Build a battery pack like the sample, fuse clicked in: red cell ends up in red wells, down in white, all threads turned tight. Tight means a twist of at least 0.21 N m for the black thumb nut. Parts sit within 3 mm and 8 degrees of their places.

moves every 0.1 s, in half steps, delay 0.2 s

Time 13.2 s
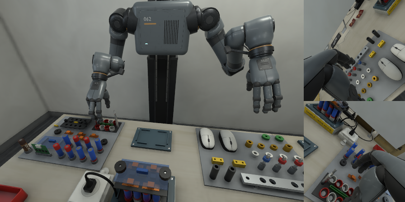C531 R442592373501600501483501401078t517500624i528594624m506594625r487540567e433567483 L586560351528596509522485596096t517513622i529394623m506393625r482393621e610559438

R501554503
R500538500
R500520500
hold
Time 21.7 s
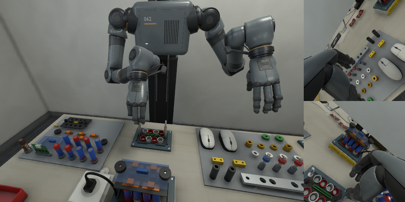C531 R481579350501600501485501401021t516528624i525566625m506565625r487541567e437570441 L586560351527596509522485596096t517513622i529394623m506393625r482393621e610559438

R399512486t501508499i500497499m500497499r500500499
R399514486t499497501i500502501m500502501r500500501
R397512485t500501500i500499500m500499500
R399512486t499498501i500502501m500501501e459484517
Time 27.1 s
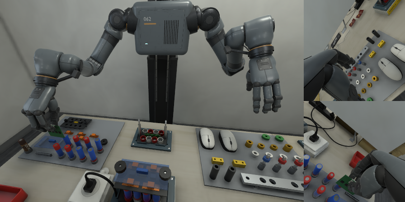C531 R418577340500600500483500401002t517538623i524557624m506556624r486542556e414560448 L586560351528596509522485596096t517513622i529394623m506393625r482393621e610559437

R621482519
R621482519
R621484517
R620484518e537508462
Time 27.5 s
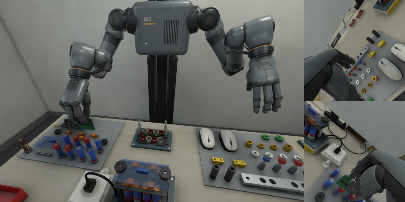C531 R445573345500600500483500401002t517538623i524557624m506556624r486542556e421564444 L586560351528596509522485596096t517513622i529394623m506393625r482393621e610559437

R621482519e540506457
R621482519
R621486519
R615498518
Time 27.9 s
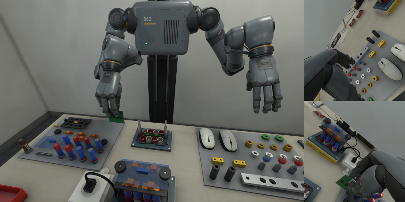C531 R471569350500600500483500401002t517538623i524557624m506556624r486542556e431566435 L586560351528596509522485596096t517513622i529394623m506393625r482393621e610559437

R598530515
R574562512
R538580507e503508523
R510582503e485506528
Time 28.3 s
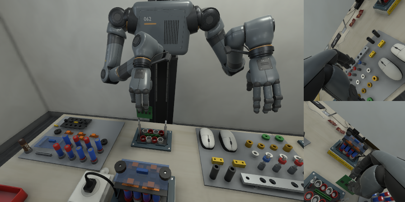C531 R495572354500600500483500401002t517538623i524557624m506556624r486542556e441568432 L586560351528596509522485596096t517513622i529394623m506393625r482393621e610559437

R497568501
R497548501
R499524502
hold
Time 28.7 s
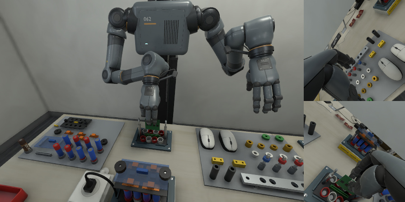C531 R498588354501600500483500401002t517538623i524557624m506556624r486542556e439569437 L586560351528596509522485596096t517513622i529394623m506393625r482393621e610559438

R500500500
hold
R500500500
R499504502497498501500
R501508503495496501500
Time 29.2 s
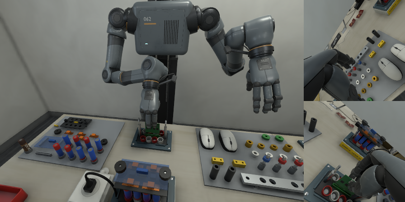C531 R498590354501600500483500401002t517538623i524557624m506556624r486542556e439569437 L586560351528596509522485596096t517513622i529394623m506393625r482393621e610559438

R501510503
R499510502
R500510500
R500510500
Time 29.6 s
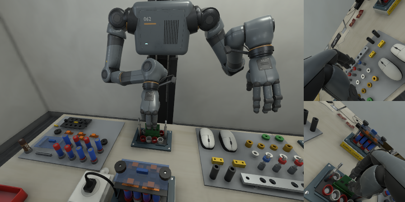C531 R498592355500600498485498401002t517538623i524557624m506556624r486542556e437569439 L586560351528596509522485596096t517513622i529394623m506393625r482393621e610559438

R500512500
R500512500
R500510500
R500510500
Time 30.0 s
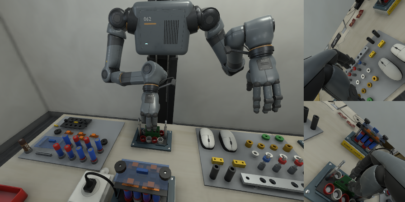C531 R498594355500600498485498401002t517538623i524557624m506556624r486542556e437569440 L586560351528596509522485596096t517513622i529394623m506393625r482393621e610559438

R500508500
hold
R499502502
hold
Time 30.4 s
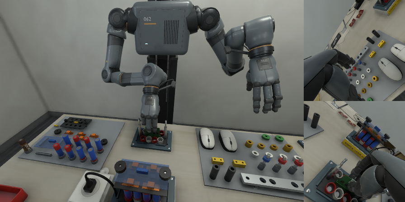C531 R498596355500600498485498401002t517538623i524557624m506556624r486542556e437569440 L586560351528596509522485596096t517513622i529394623m506393625r482393621e610559438

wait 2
Rt502511496i500494498m500495498
Rt500503499i500499499m500499499
R501500498t500499500i500501500m500501500
Rt500499500i500501500m500502500
Rt500498500i500502500m500502500
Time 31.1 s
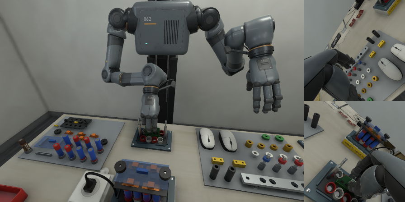C531 R498596355500600498485498401003t517537623i524557624m506557624r486542556e437569440 L586560351528596509522485596096t517513622i529394623m506393625r482393621e610559438

R500500500t500498500i500502500m500502500
Rt500498500i500502500
Rt500498500i500501500m500501500r500499502
Rm500501500r500499505
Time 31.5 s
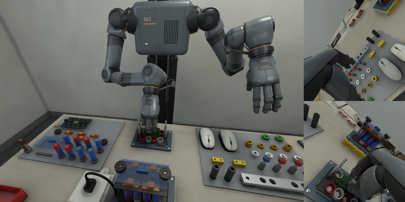C531 R498596355500600498485498401008t516535623i525560624m506559625r486542556e437569440 L586560351528596509522485596096t517513622i529394623m506393625r482393621e610559438

Rr500498508
R500494500
R500478500r500499505
R500470500r500500503
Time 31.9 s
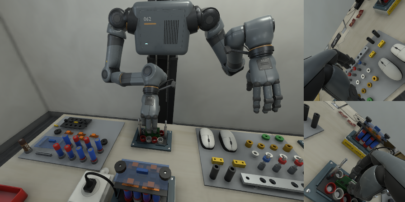C531 R498596355500600498485498401010t516534623i525560624m506560625r487541562e437569440 L586560351528596509522485596096t517513622i529394623m506393625r482393621e610559438

R500480500
hold
hold
hold
